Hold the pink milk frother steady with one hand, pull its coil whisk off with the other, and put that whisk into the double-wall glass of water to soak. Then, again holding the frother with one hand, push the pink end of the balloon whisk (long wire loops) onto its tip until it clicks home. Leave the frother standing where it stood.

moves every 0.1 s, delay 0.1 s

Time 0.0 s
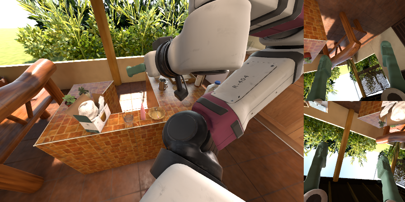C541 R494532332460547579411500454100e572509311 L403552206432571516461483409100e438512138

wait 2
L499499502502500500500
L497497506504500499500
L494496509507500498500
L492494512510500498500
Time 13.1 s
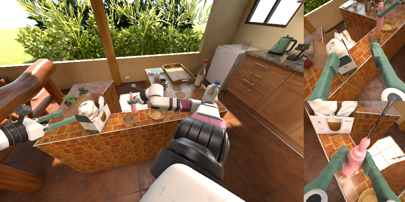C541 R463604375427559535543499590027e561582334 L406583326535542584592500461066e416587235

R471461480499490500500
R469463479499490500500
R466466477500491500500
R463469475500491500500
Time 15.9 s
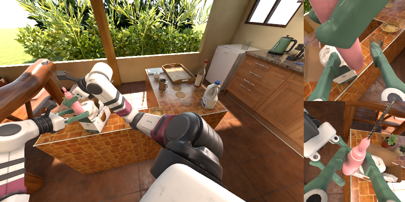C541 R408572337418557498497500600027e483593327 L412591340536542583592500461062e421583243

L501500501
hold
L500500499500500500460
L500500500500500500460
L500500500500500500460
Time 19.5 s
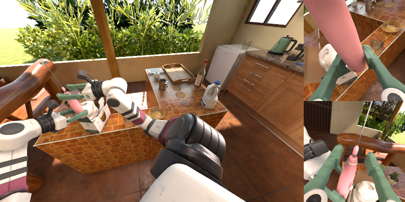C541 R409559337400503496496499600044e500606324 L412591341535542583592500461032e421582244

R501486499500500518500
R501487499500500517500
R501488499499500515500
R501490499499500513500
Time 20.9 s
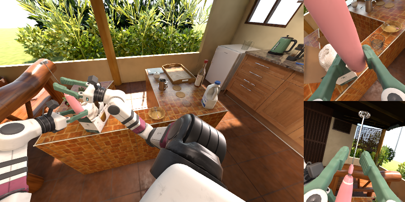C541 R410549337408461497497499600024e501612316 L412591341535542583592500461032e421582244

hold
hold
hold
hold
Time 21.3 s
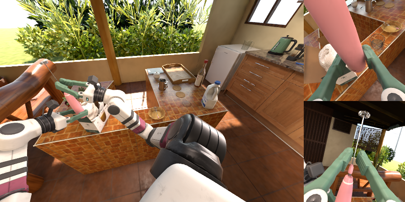C541 R410549337408461497497499600003e501612316 L412591341535542583592500461032e421582244

hold
hold
hold
R501499499
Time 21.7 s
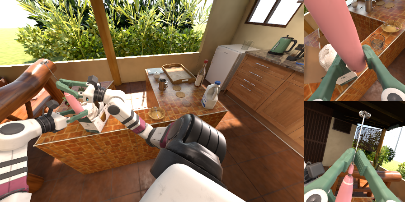C541 R410549337408461497497499600001e501612316 L412591341535542583592500461032e421582244

R501497499
R500495499
R500492500
R501489500
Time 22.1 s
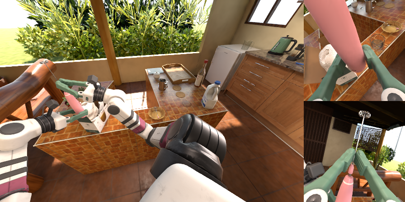C541 R410547337408461497497499600001e500611317 L412591341535542583592500461032e421582244

R501491500
R500492499
R500493499
R500495499
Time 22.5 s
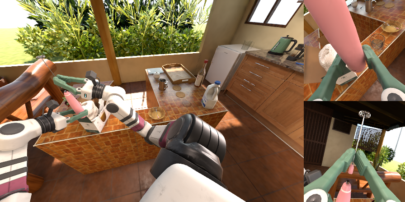C541 R410544337408461496497499600001e499610318 L412591341535542583592500461032e421582244

hold
hold
hold
R510497503497500499500
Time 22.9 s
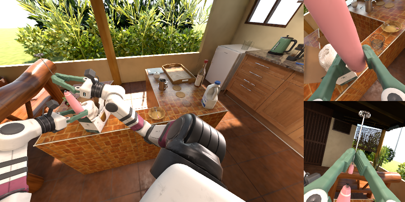C541 R410543337408461497497499600001e498609318 L412591341535542583592500461032e421582244

R519496507494500499500
R520504512489500498500
R515514516485500497500
R512520518483500496500
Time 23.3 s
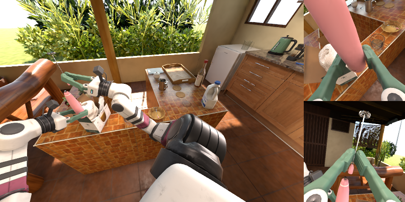C541 R417544341407464501497512599001e505609322 L412591341536542583592500461032e421582244

R510522517482500496500
R510523516481500496500
R511523515482501496500
R512523515482501496500
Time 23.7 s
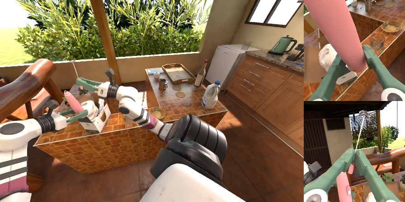C541 R423555349405472511499542591001e517611322 L412591341536542583592500461032e421582244

R512524514482502497500
R512524513482502497500
R512524512482502496500
R512525512482502496500
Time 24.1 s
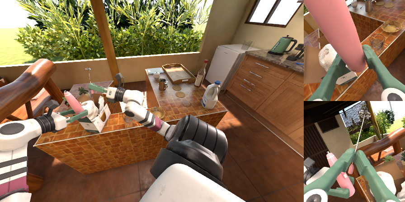C541 R427564355404480519503563578001e523612321 L412591341536542583592500461032e421582244

R513525511482503496500
R513524510482503497500
R513523510482503497500
R513523509482504496500
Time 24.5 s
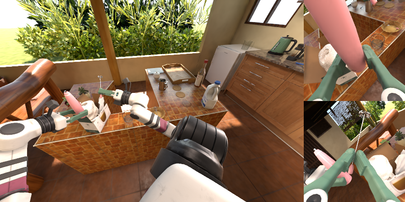C541 R433575360404492527509582557001e531612319 L412591341536542583592500461032e421582244

R513522508482504496500
R512521507482504497500
R512520507482504497500
R512519507483504497500
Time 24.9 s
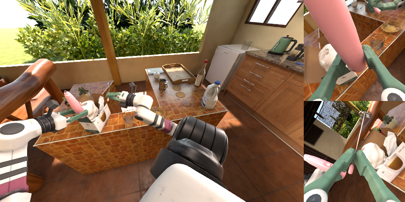C541 R439586364406507533517595528001e539611319 L412591341535542583592500461032e421582244

R511518506482504497500
R510516505482504497500
R509514505482504497500
R507512504482504498500
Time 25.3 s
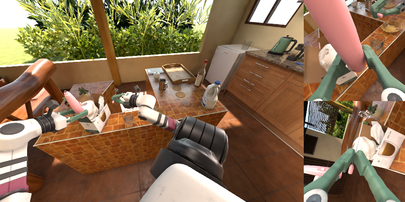C541 R444594366409521535522598499001e544608321 L412591341535542583592500461032e421582244

R506511503482504498500
R506510503482504497500
R505509503482503497500
R503508503482503498500
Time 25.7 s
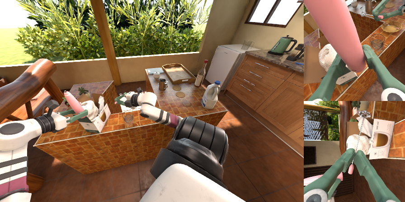C541 R446598368411532533524594474001e546605324 L412591341535542583592500461032e421582244

R503507502482503498500
R503507502482503497500
R502507502482503497500
R502507501482503497500
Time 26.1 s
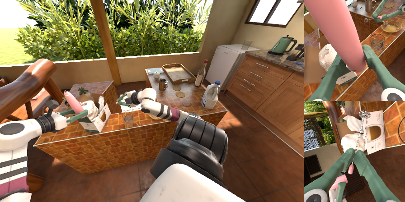C541 R447601369414544527525582448001e548599329 L412591341535542583592500461032e421582244

R502507501482503497500
R503507501482503497500
R504507502482503497500
R503507501482503498500
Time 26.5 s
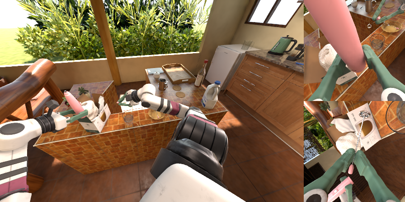C541 R449605369417554517525563426001e549593334 L412591341535542583592500461032e421582244

R503507501482503498500
R504507501482504498500
R504506501482504498500
R504505501483504499500
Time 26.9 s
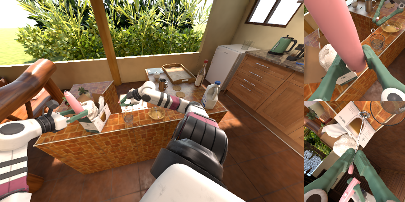C541 R450608370419559506522539410001e549588338 L412591341535542583592500461032e421582244

R504505502483504499500
R504505502483504500500
R503504501485504500500
R502503501488504501500
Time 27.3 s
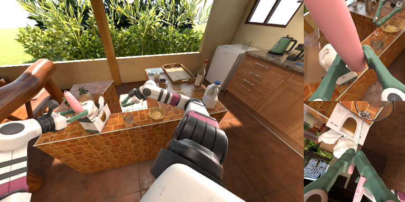C541 R452611371420559494516511402001e548584340 L412591341535542583592500461032e421582244

R502501501491503501500
R501500501493502500500
R501500500496501500500
hold
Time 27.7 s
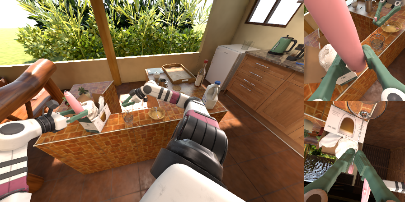C541 R452611371419558491512501401001e548583341 L412591341535542583592500461032e421582244

R500500500
R500500500500500500500
hold
R500502500
R500510500
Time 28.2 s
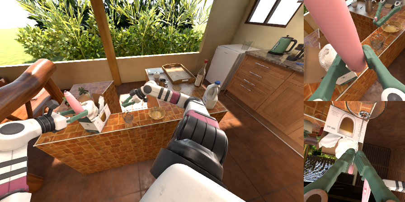C541 R452611371419558490512500401001e548583341 L412591341535542583592500461032e421582244

R500520500
R499528500
R499531501
R499529501
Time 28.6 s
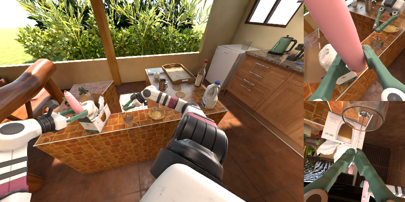C541 R452621372419557490512500401001e546589338 L412591341535542583592500461032e421582244

R500525500
R500519500
R500516500
R500513500500500500500
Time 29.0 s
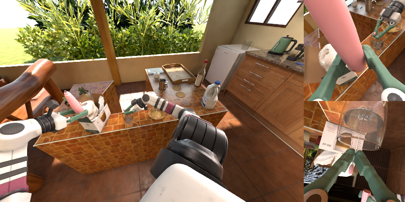C541 R452632372419557490512500401001e542596334 L412591341535542583592500461032e421582244

R500511500500500500512
R500506500
hold
hold
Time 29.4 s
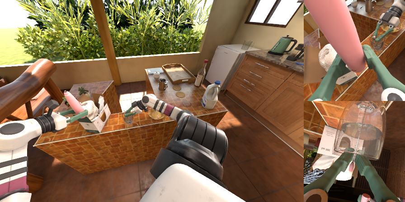C541 R452636372419557490512500401013e540598333 L412591341535542583592500461032e421582244

hold
hold
hold
hold
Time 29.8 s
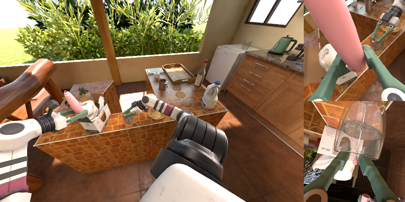C541 R452635372419558490512500401018e540598333 L412591341535542583592500461032e421582244

R505496500502497498500
R509492501506494496500
R513490502509491494500
R515490503510489492506
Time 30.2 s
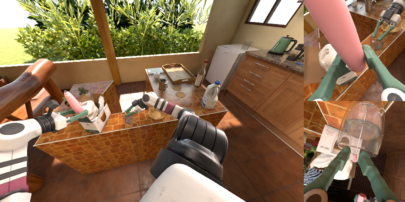C541 R454633372422561489518506402018e542596334 L412591341536542583592500461032e421582244

R516491505511488492500
R516493508511487492500
R516496510511487491500
R516499511511488491500
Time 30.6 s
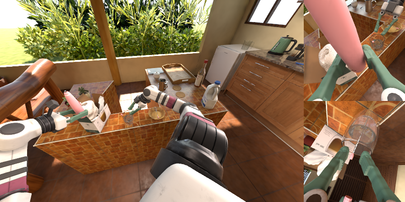C541 R461630375433573487538518409024e543590338 L412591341535542583592500461032e421582244

R516501512511488492500
R516503514512488492500
R516505515512488491500
R516506515511488491500
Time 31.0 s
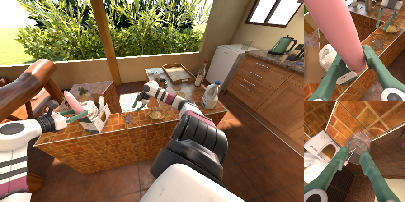C541 R470631382447584490559528424024e541587341 L412591341535542583592500461032e421582244

R516507515511488491500
R516507514511488492500
R518507512512488492500
R518507510512488491500
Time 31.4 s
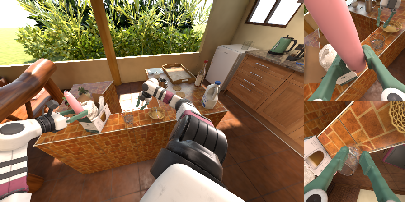C541 R477634388459591496576531442024e539587342 L413591341535542583592500461032e421582244

R519506508512488491500
R519506506511488491500
R520507504511488491500
R520507502512488492500
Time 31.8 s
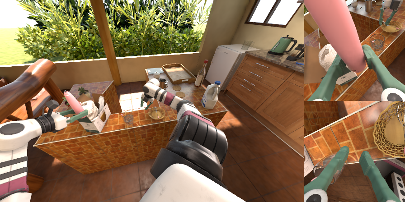C541 R484637391471596505587529461024e540588341 L412591341536542583592500461032e421582244

R521506500512488492500
R521505499511488492500
R521506497511488492500
R522506496511488491500
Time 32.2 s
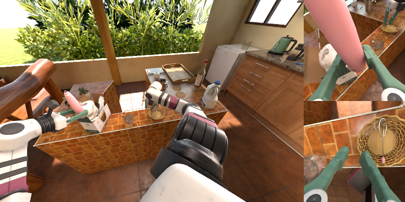C541 R495640391482596519597521486024e549590336 L412591341536542583592500461032e421582244

R522506495511488491500
R522506495511488492500
R520505496511489493500
R518504496510490493500
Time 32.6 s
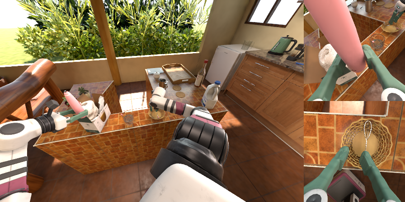C541 R505642389489594533599509506024e557591330 L412591341536542583592500461032e421582244

R515504496508492494500
R512503497506494496500
R508502499504495497500
R505501499502497498500
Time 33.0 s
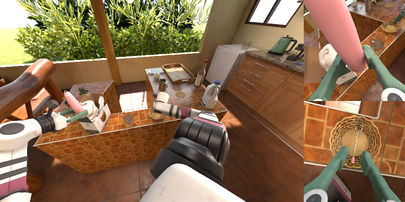C541 R510644388492591541598501518024e562592326 L412591341535542583592500461032e421582244

R502501499501499499500
hold
hold
hold
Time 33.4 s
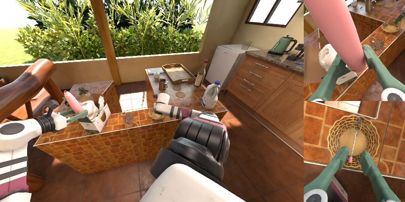C541 R510644388492591542598500519024e563592325 L412591341535542583592500461032e421582244

R499508504500499500496
R498516508
R497519509500499500500
R497519509
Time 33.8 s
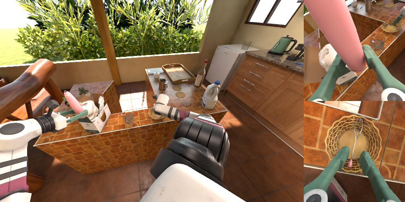C541 R510649390492591541598500520020e560595325 L412591341535542583592500461032e421582244

R497515508501499500500
R498512506
R499510504
R499509503
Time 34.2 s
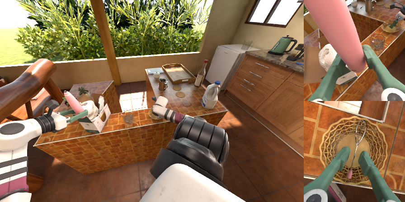C541 R509656393491591541598500521020e554601324 L412591341535542583592500461032e421582244

hold
R500501500
hold
R501500500500500500480
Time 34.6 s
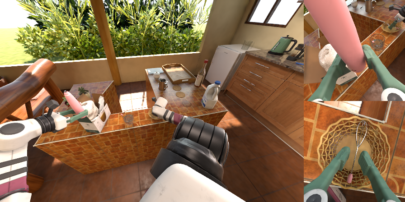C541 R508657394491590542598500521020e552602323 L413591341535542583592500461032e421582244

hold
hold
hold
hold
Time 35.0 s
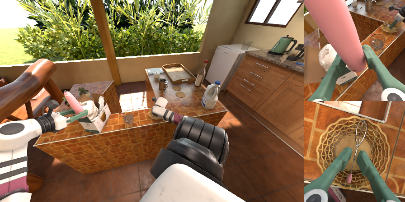C541 R509657394491591542598500521008e552602323 L412591341535542583592500461032e421582244

hold
hold
hold
hold
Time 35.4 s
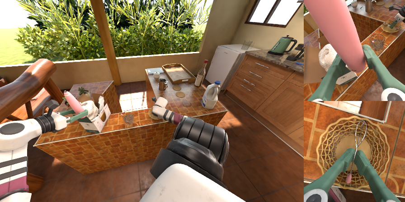C541 R509657394491590542598500521001e552602323 L412591341535542583592500461032e421582244

hold
hold
hold
R499487499501496503500
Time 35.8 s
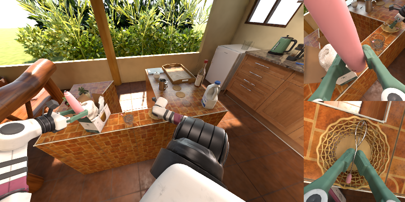C541 R509657394491590542598500521001e552602323 L412591341535542583592500461032e421582244

R496474499501493506500
R491466496501490509500
R485463492502488511500
R477463487503487512500
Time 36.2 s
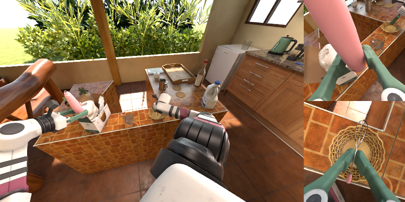C541 R506646393478588542594509532001e560594326 L412591341536542583592500461032e421582244

R470463483503487512500
R465463481504486513500
R464463480505486513500
R465463480505486513500
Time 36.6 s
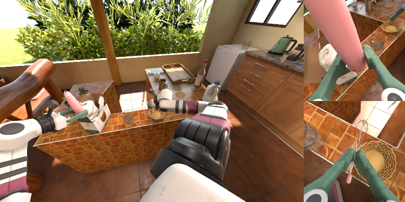C541 R493630386454579540583522551001e569579329 L412591341536542583592500461032e421582244

R465462480506487513500
R465462480507487514500
R465463480507487514500
R466463481507488514500
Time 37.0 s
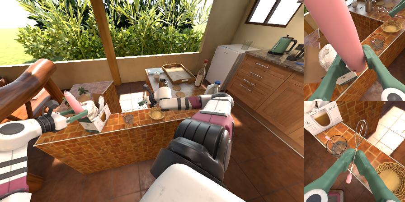C541 R477613377433565536566531568001e570570332 L412591341535542583592500461032e421582244

R466463481508489514500
R466462480509489514500
R467462480509489514500
R466462480508490514500
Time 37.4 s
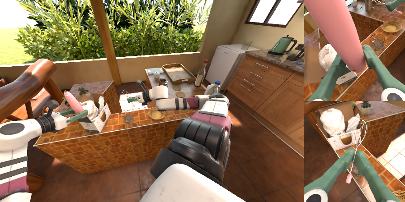C541 R462596368416545530546533582001e568572333 L412591341535542583592500461032e421582244

R466463480508491514500
R467463480509491514500
R467462480510491515500
R467462480510492515500
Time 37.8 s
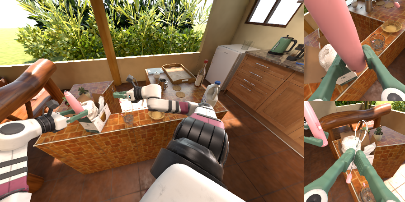C541 R445578358404519520525528593001e554590333 L412591341535542583592500461032e421582244

R468462480509493514500
R468462480509493515500
R468462480509493515500
R468462479509494515500
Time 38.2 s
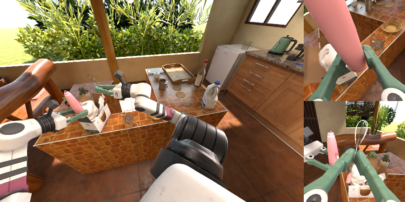C541 R432563351401497512511519598001e538601332 L412591341535542583592500461032e421582244

R468462479509495515500
R469463480509495516500
R470465481509496515500
R475472484507497513500
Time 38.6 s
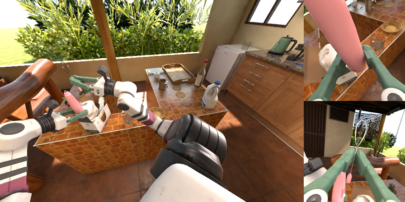C541 R416544341405470501499505600001e506608324 L413591341535542583592500461032e421582244

R481481488505498511500
R489495493503499507500
R496507497
R500508499
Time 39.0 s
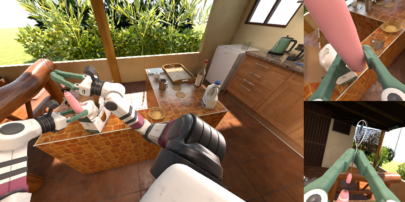C541 R410540337408460497497499600001e498608320 L413591341535542583592500461032e421582244

hold
hold
hold
R498502500
